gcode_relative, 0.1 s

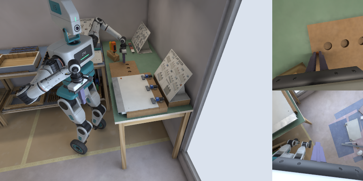R 379 -340 279, 0 0 -100, 0 -100 0, 0. L 157 606 15, 0 0 -100, 60 -80 0, 12. Base. Camera 1002 -919 1028, -32 70 -64, 91 42 1

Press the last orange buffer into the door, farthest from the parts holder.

T2 G91 G1 X0.0 Y0.0 Z0.0 A0.0 B0.0 C0.0 S0.4
